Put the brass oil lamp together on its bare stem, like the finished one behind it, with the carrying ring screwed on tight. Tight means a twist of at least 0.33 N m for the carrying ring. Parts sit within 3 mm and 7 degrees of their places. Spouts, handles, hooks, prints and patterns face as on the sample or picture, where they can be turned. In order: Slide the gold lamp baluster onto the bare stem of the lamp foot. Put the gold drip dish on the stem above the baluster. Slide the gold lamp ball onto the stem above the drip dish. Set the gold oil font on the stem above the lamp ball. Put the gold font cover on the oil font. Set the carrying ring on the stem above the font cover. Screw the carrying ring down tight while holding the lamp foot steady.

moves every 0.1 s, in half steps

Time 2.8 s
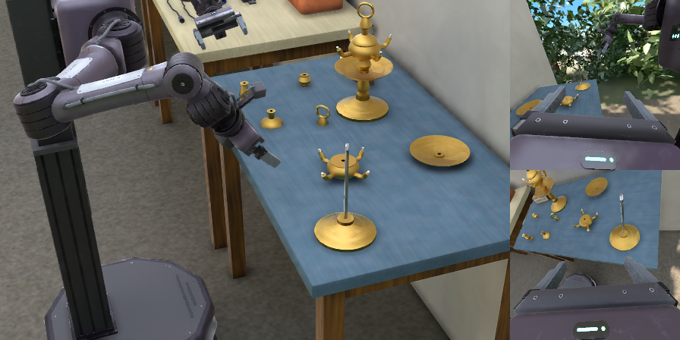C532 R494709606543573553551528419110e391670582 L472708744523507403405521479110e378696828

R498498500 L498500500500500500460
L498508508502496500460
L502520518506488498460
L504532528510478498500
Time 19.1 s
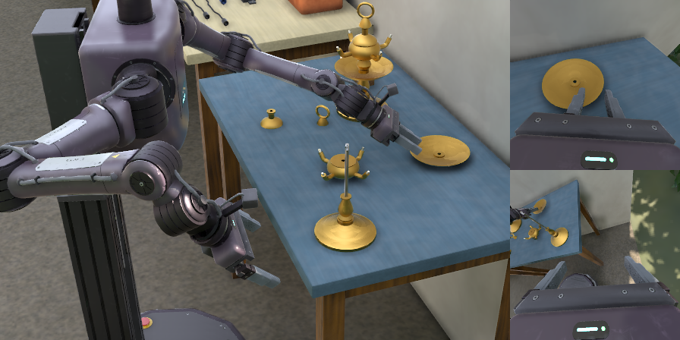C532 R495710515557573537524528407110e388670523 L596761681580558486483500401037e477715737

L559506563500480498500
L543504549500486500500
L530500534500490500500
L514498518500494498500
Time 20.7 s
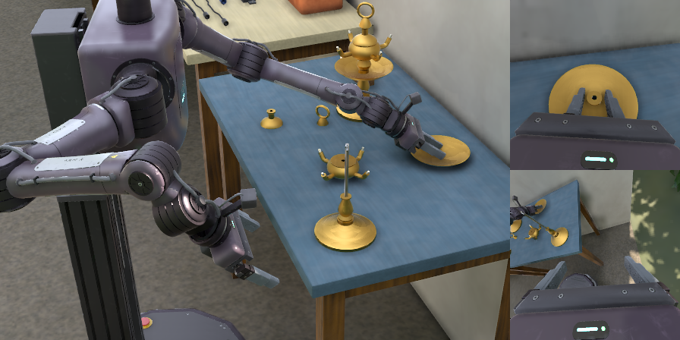C532 R494709515557573537524528407110e388670523 L614772692582557496496500400037e487716724

L498508502500500502479
hold
hold
hold
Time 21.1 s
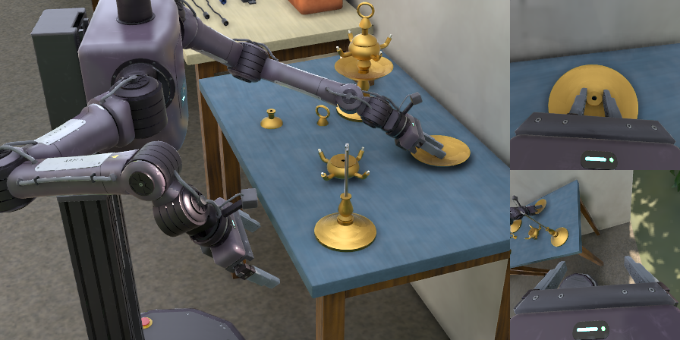C532 R494710515557573537524528407110e388670523 L614773692582557496496500400028e487716723

hold
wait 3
L494492500
L492474496500502502500
L486448484500506500500
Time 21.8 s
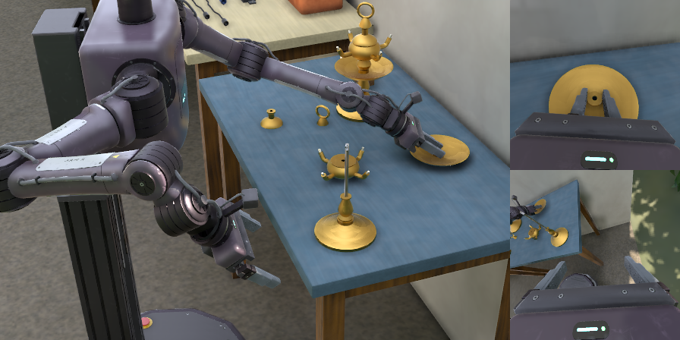C532 R495710515557573537524528407110e388670523 L614772692582558496495500400028e487715725

L474434470500512500500
L461432452500520500500
L453434439500524500500
L451436433498526500500
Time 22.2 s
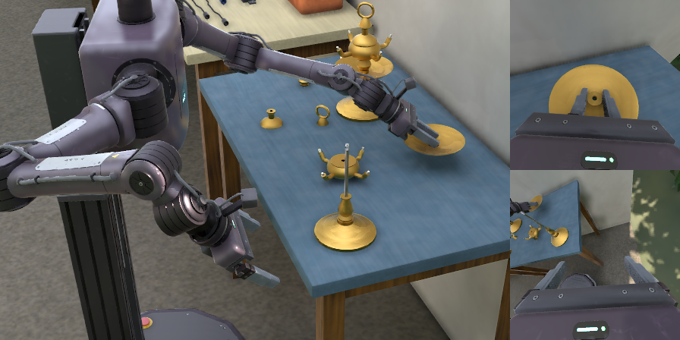C532 R494709515557573537524528407110e388670523 L606757681580558485482500402028e484713732

L451438431498526500500
L449438431500526498500
L449436429500526498500e500496506
L449436431500528500500
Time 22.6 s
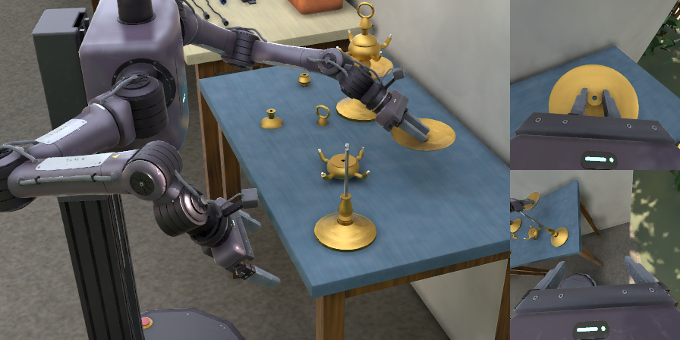C532 R495710515557573537524528407110e388670523 L596746667577558472465500406028e482711736

L447438431498528500500
L447436431498526500500
L447438431500526500500
L447436431500528500500
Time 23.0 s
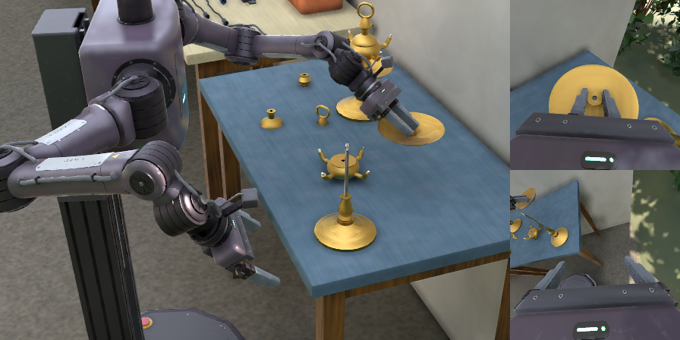C532 R495709515557573537524528407110e388670523 L584730650568558455445500417028e485709735

L447438433500526500500
L447438433498526500500
L447438433498526500500
L451444439500524500500
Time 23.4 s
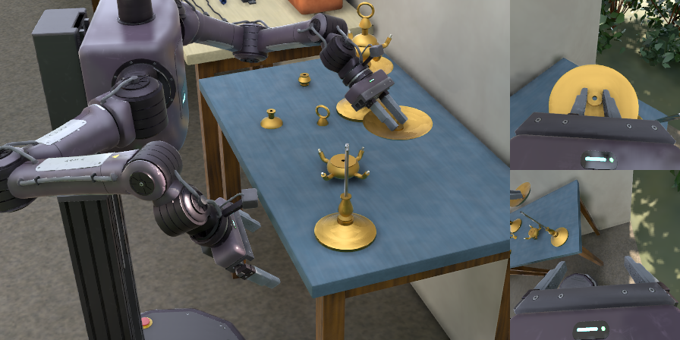C532 R495710515557573537524528407110e388670523 L574719637559558443431500428028e491705731

L457450447500522500500
L468464462500516500500
L478474478500510500500
L488486490
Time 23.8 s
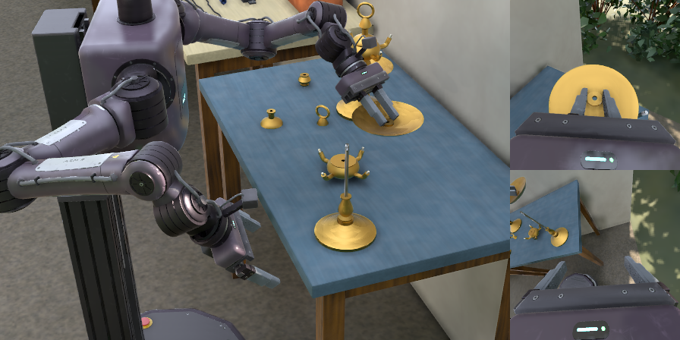C532 R495710515557573537524528407110e388670523 L565709625550558436421500439028e495702727

hold
hold
hold
hold
L484498494
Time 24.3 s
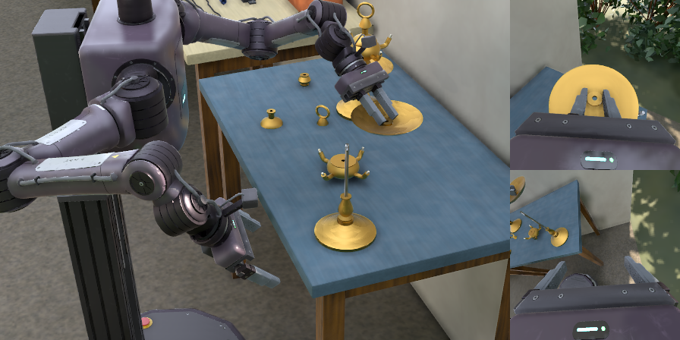C532 R495709515557573537524528407110e388670523 L565709625550558435421500439028e496702727

L466498486498500498500
L448498475
L436498467e498516484
L430498463
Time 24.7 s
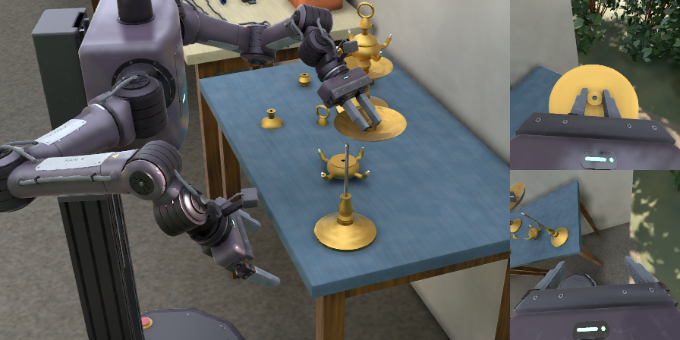C532 R494709515557573537524528407110e388670523 L553709618550557435421500439028e495704726

L430500463
L442504471
L460508480
L478514492
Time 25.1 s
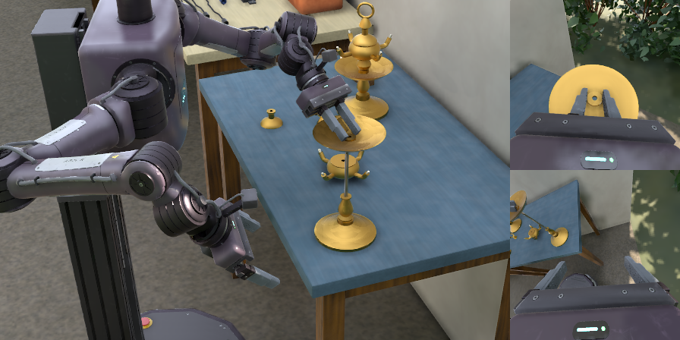C532 R494710515557573537524528407110e388670523 L542711612550557435421500439028e495707722

L490520500
L496526502
L498532502
L498550502
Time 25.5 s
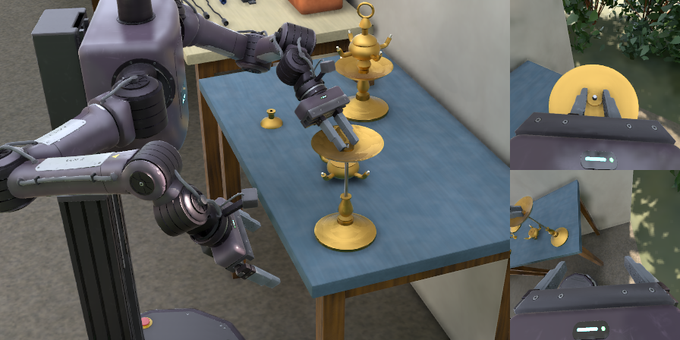C532 R495709515557573537525528407110e388670523 L542718612550557435421500439028e492710724

L498566502
L498576502
L498580502
L500578502
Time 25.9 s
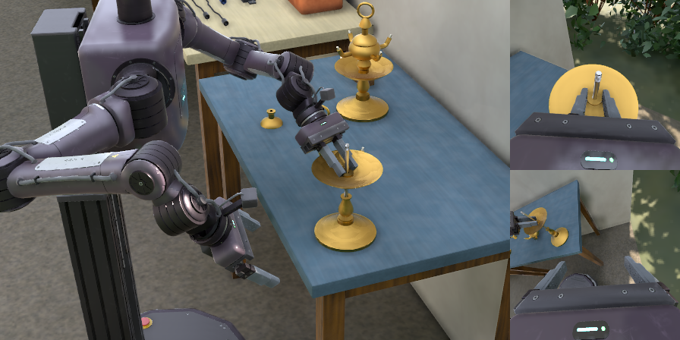C532 R494709515557573537524528407110e388670523 L542733612550557435421500439027e485716727

L498568502
L498548502
L498532502500500500510
L498520502
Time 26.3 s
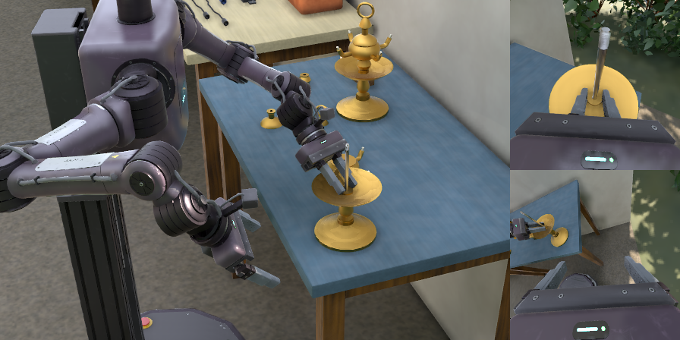C532 R495710515557573537524528407110e388670523 L542746612550557435421500439027e480719729

L498514502
L498506502
hold
hold
hold
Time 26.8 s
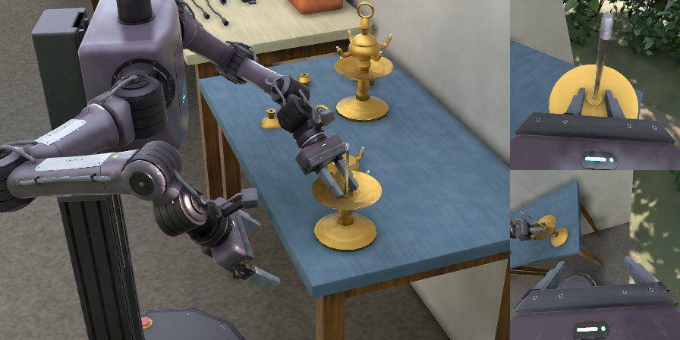C532 R495709515557573537524528407110e388670523 L542747612550557435421500439037e480719729

L490490512e494502506
L482480526e488498518
L475470546500496500500
L473464564500492500521
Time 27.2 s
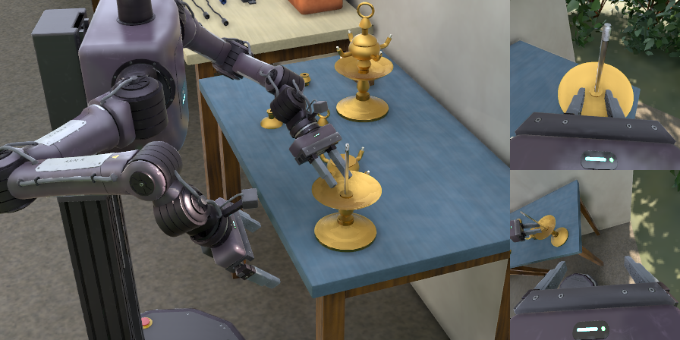C532 R495710515557573537525528407110e388670523 L539743617551557436422500438037e477718734

L483472584500484500500
L495484600500476500500
L503492606500470500500
L507496608500468500500
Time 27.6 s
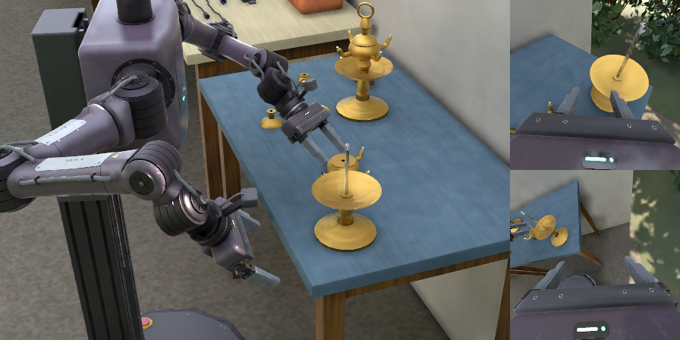C532 R494709515557573537525528407110e388670523 L537739641562557447435500424058e467711748

L507498610500466500500
L505500610500466500500
L503502610500466500500
L501504610502466502500
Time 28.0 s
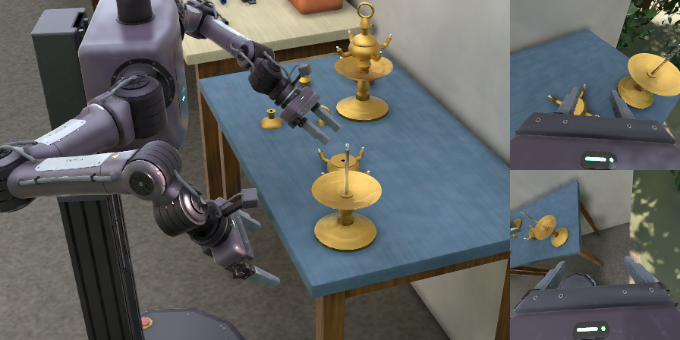C532 R494709515557573537525528407110e388670523 L538739665573558465457499410058e454699760

L501504610502466502500
L501508612500464500500
L499510612500464500500
L495512610500464500500
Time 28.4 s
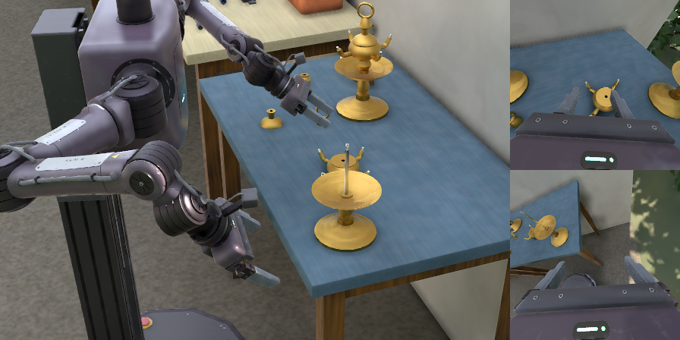C532 R494709515557573537524528407110e388670523 L539741690580559486483499401058e445684766

L495512608500464500500
L493516610500464500500
L491518610500466500500
L489520608502466502500
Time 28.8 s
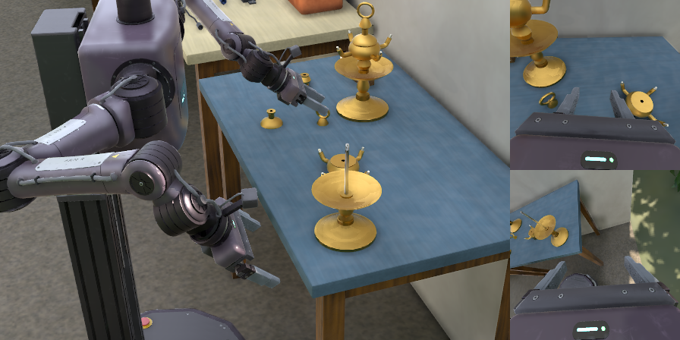C532 R495709515557573537524528407110e388670523 L537745714580559507510499400058e440670768

L489520608502464502500
L487520608500466500500
L487520608500466500500
L487520606500466502500
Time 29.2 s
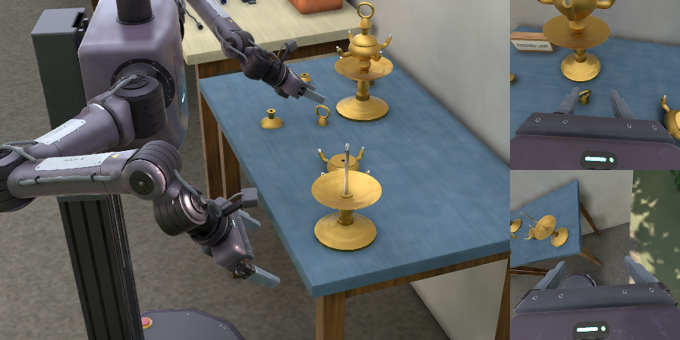C532 R494709515557573537524528407110e388670523 L535749737575560528535499406058e438663768

L487522608500468502500
L489522608500468500500
L487522606500468500500
L485520604500470502500
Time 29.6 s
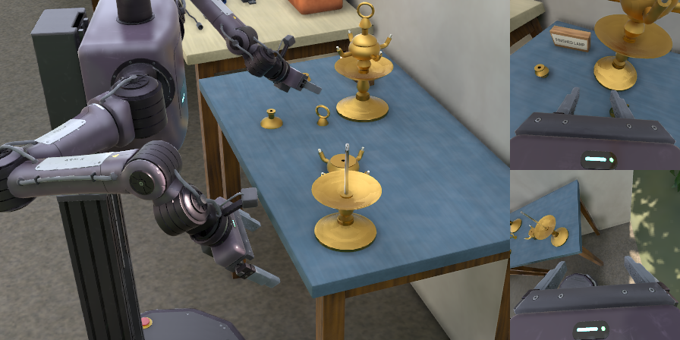C532 R495709515557573537524528407110e388670523 L532754761566560545557499418058e438660768

L485520606500470502500
L485520606500470502500
L485522602500470502500
L487520598500472500500
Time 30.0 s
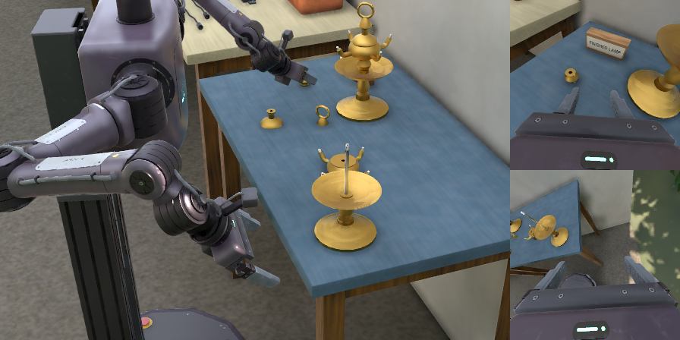C532 R494709515557573537524528407110e388670523 L529759784553561559574500433058e438662768

L487516586498476500500
L487514572498480502500
L489512558500482502500
L491508546500486500500
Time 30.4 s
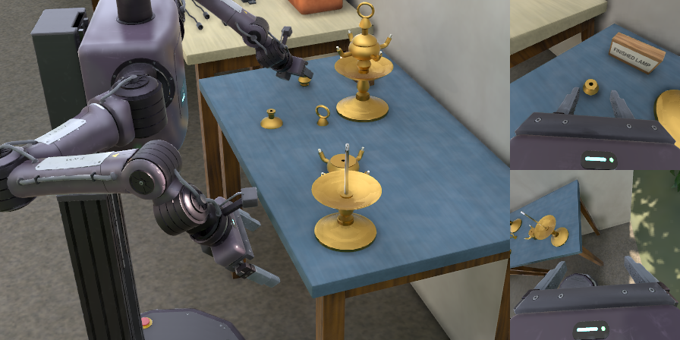C532 R494709515557573537524528407110e388670523 L527763799544562565583500445058e439666768

L496504526500492500500
hold
L498498500
hold
L498500500
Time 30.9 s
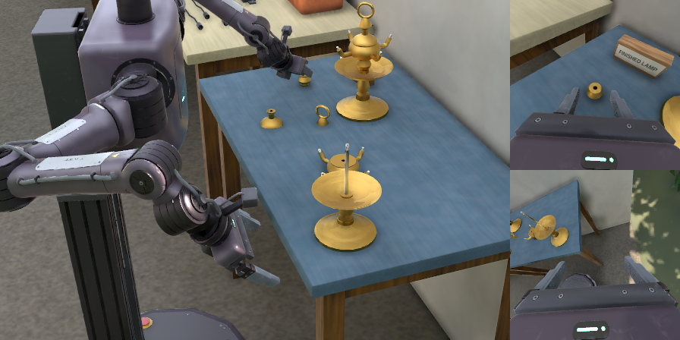C532 R494709515557573537524528407110e388670523 L527763802542562566584500446058e439667768

L504510508
L510520516
L514530522
L514536524500500498468
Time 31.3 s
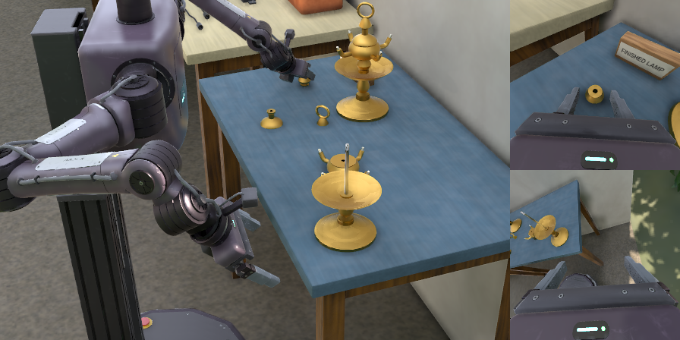C532 R495709515557573537524528407110e388670523 L530768806542562566584500446058e440672768

L510530518
L506518512
L502508506
hold
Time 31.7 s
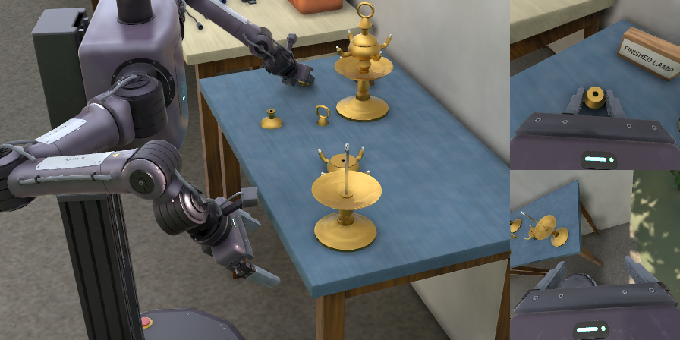C532 R494709515557573537524528407110e388670523 L531772808543562566584499446039e442677768

hold
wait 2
L498482496
L500466490500504500500
L502452474502510500500
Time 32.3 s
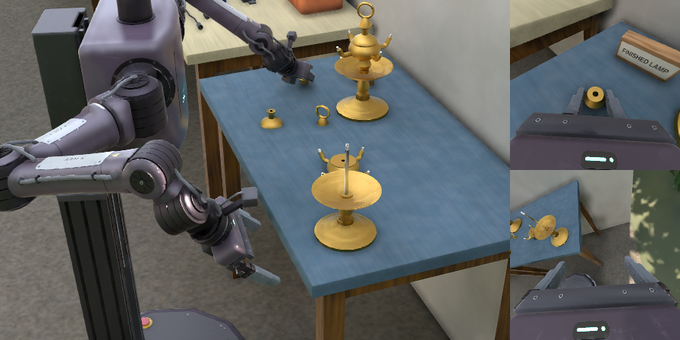C532 R495709515557573537524528407110e388670523 L531770807543562566584499446039e441674768

L503450450500514500500
L505454424500522500500
L509460404500530500500
L507466398500532500500
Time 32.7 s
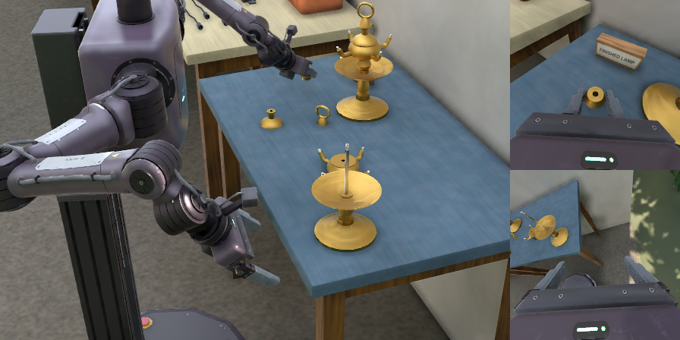C532 R494709515557573537524528407110e388670523 L533759791553562558574500432039e438664768

L507466396500532498500
L507466396500532498500e490476496
L507466396500532500500
L507466394500532500500
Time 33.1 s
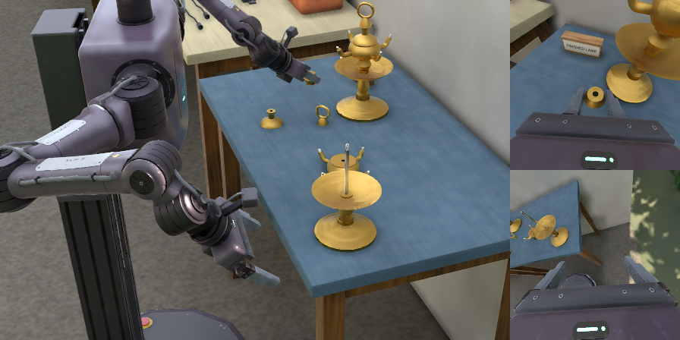C532 R494709515557573537524528407110e388671523 L534752768566562543555500416039e436657767

L507466394500532500500
L507466396500532500500
L507466396500530498500
L505466394498530498500
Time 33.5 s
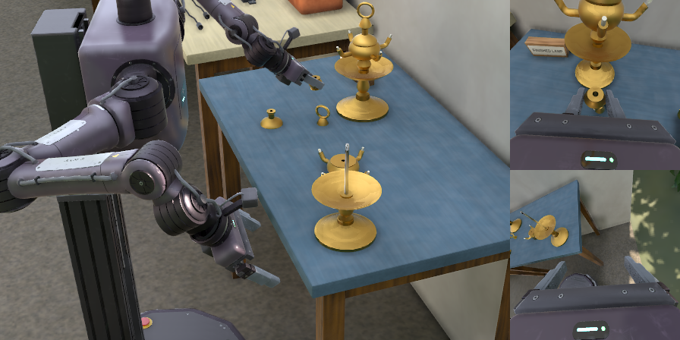C532 R495709515557573537524528407110e388671523 L536745745574561527534500406039e435655767

L503466394498532500500
L505466396500532500500
L505466396500532500500
L503466396500532500500
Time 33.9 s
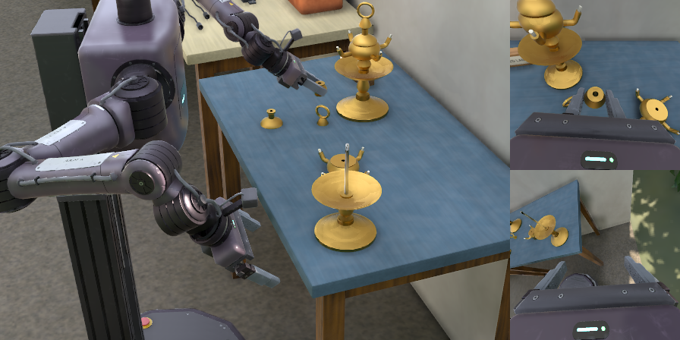C532 R494709515557573537524528407110e388671523 L538738721578562508510500400039e436657767

L503466394500532500500
L503466394500532500500
L501466396500532500500
L501466396498532500500
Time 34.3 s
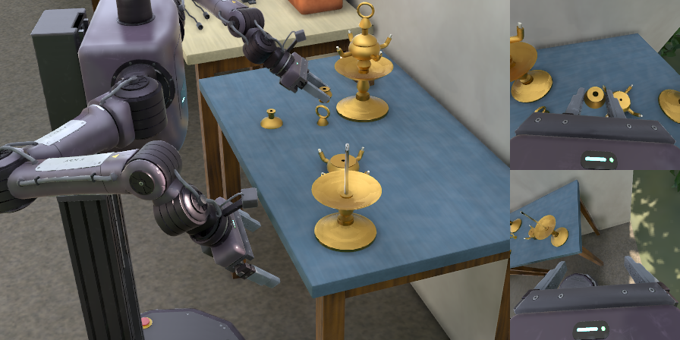C532 R495709515557573537524528407110e388671523 L539731700578562491488500401039e441670768

L501466394498532500500e554588485
L501466396500532498500
L501466396500532498500
L499466396500530500500
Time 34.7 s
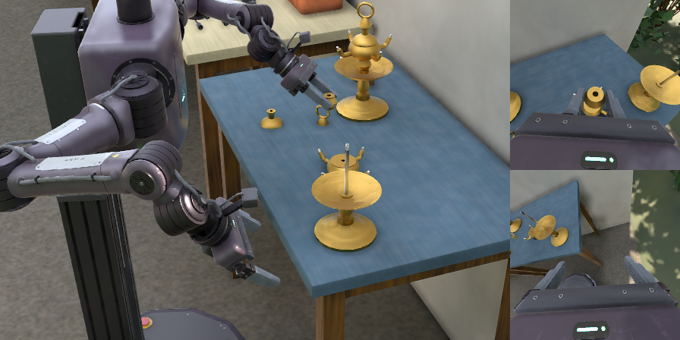C532 R495709515557573537524528407110e388670523 L539723674573561470461500408039e455690763

L499466396500530500500
L499466394500532500500
L499466396500532500500
L497466398500532500500
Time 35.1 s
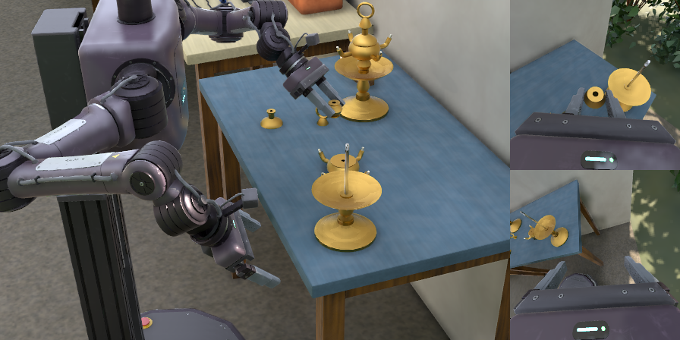C532 R495710515557573537524528407110e388670523 L540716650564562454441501419039e475701749

L497466398498532500500
L497468406498528500500
L495472418500526500500
L497478440500520500500
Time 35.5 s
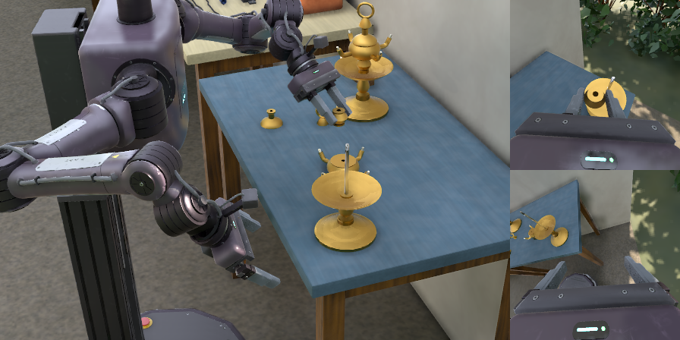C532 R495710515557573537524528407110e388670523 L540710629551562441424500435039e491701734

L496484464498512500500
L496490484498506500500
hold
hold
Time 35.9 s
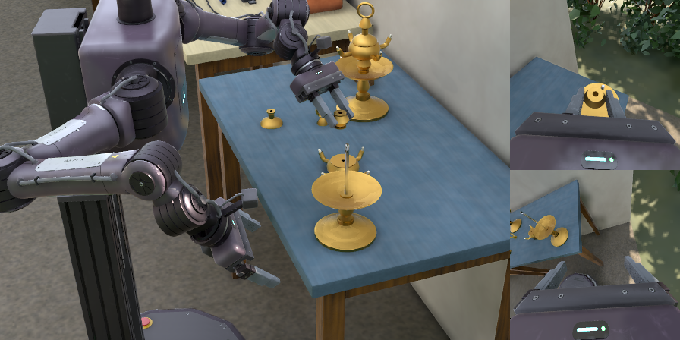C532 R494709515557573537524528407110e388670523 L540708624548562437420500439039e494701731

hold
L502500486
L506500468
L509502452
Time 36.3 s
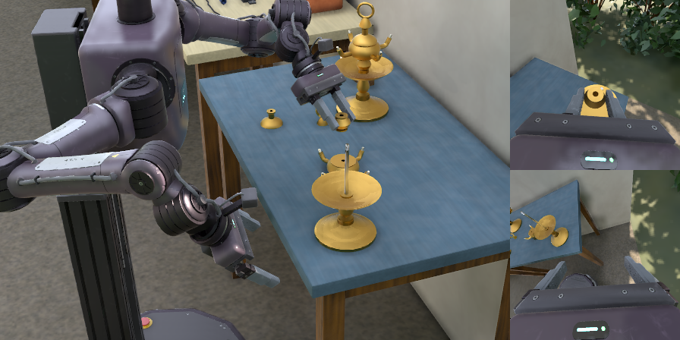C532 R494709515557573537524528407110e388670523 L540708620548562437421500439039e496701727

L509504448
L506512464
L502520486
L498522498
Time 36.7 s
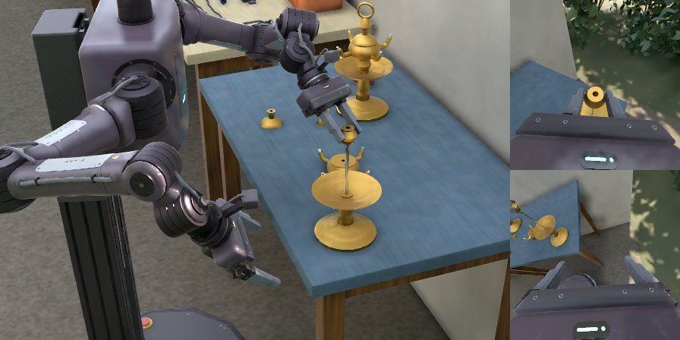C532 R495710515557573537524528407110e388670523 L543711612548562437421500439039e498702721

L496526504
L498540502
L498558500
L498572502
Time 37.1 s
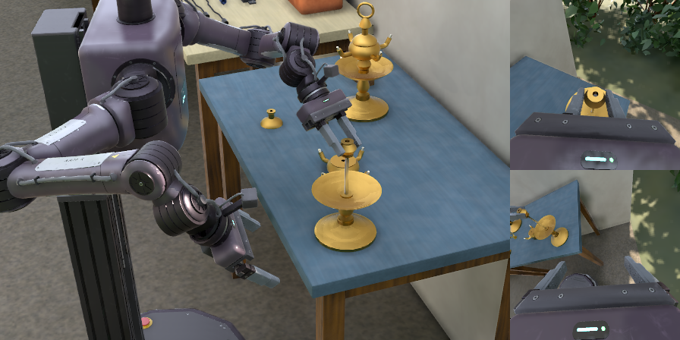C532 R494709515557573537524528407110e388670523 L542721611548562437421500439039e494707723

L498580504
L498580504
L498572504
L498554502
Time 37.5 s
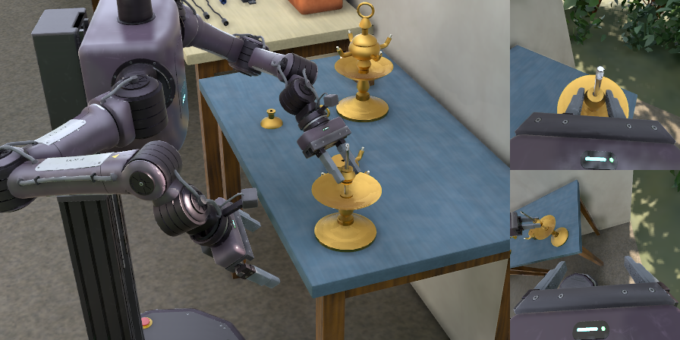C532 R495709515557573537524528407110e388670523 L542738612548561437421500439039e487714727

L498536502500500500517
L498522502
L498516502
hold
